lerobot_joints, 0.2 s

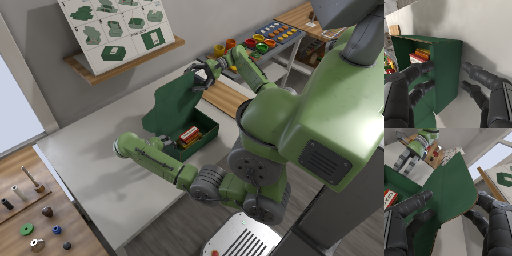R joints 15 -6 74 36 115 -115 5, 580 -81 1054, 24 94 -25, 71 1 71, 49, tips 18 -32 146, 18 33 146, -18 33 146, -18 -33 146. L joints 18 -20 76 42 94 -135 -47, 474 147 870, 2 -69 -73, -1 73 -69, 45, tips 18 30 146, 18 -30 146, -18 -30 146, -18 30 147. Torso joints 687. Base. Camera -52 551 1703, 48 -50 -72, -70 -71 3
{"right_j1.pos": 15.1, "right_j2.pos": -6.2, "right_j3.pos": 74.2, "right_j4.pos": 36.2, "right_j5.pos": 114.6, "right_j6.pos": -115.5, "right_j7.pos": 5.0, "right_grip.pos": 39, "right_thumb_x.pos": 18.3, "right_thumb_y.pos": -32.4, "right_thumb_z.pos": 146.1, "right_index_x.pos": 18.4, "right_index_y.pos": 32.6, "right_index_z.pos": 146.2, "right_middle_x.pos": -18.4, "right_middle_y.pos": 33.0, "right_middle_z.pos": 146.4, "right_ring_x.pos": -18.4, "right_ring_y.pos": -32.8, "right_ring_z.pos": 146.2, "left_j1.pos": 17.6, "left_j2.pos": -20.3, "left_j3.pos": 75.5, "left_j4.pos": 42.0, "left_j5.pos": 94.0, "left_j6.pos": -135.0, "left_j7.pos": -47.1, "left_grip.pos": 35, "left_thumb_x.pos": 18.4, "left_thumb_y.pos": 30.2, "left_thumb_z.pos": 146.4, "left_index_x.pos": 18.4, "left_index_y.pos": -30.4, "left_index_z.pos": 146.2, "left_middle_x.pos": -18.4, "left_middle_y.pos": -30.3, "left_middle_z.pos": 146.2, "left_ring_x.pos": -18.4, "left_ring_y.pos": 30.0, "left_ring_z.pos": 146.5, "t1.pos": 686.5, "forward.pos": 0.0, "left.pos": 0.0, "turn_left.pos": 0.0}

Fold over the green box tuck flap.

{"right_j1.pos": 15.7, "right_j2.pos": -10.9, "right_j3.pos": 72.2, "right_j4.pos": 42.6, "right_j5.pos": 115.7, "right_j6.pos": -111.4, "right_j7.pos": -9.7, "right_grip.pos": 39, "right_thumb_x.pos": 18.3, "right_thumb_y.pos": -31.8, "right_thumb_z.pos": 146.1, "right_index_x.pos": 18.4, "right_index_y.pos": 31.8, "right_index_z.pos": 146.2, "right_middle_x.pos": -18.4, "right_middle_y.pos": 32.3, "right_middle_z.pos": 146.3, "right_ring_x.pos": -18.4, "right_ring_y.pos": -33.0, "right_ring_z.pos": 146.2, "left_j1.pos": 17.0, "left_j2.pos": -20.4, "left_j3.pos": 74.5, "left_j4.pos": 42.7, "left_j5.pos": 91.8, "left_j6.pos": -134.2, "left_j7.pos": -47.5, "left_grip.pos": 24, "left_thumb_x.pos": 18.4, "left_thumb_y.pos": 30.1, "left_thumb_z.pos": 146.4, "left_index_x.pos": 18.4, "left_index_y.pos": -14.9, "left_index_z.pos": 143.4, "left_middle_x.pos": -18.4, "left_middle_y.pos": -19.9, "left_middle_z.pos": 144.4, "left_ring_x.pos": -18.4, "left_ring_y.pos": 30.8, "left_ring_z.pos": 146.6, "t1.pos": 685.8, "forward.pos": 0.1, "left.pos": 0.0, "turn_left.pos": 0.0}
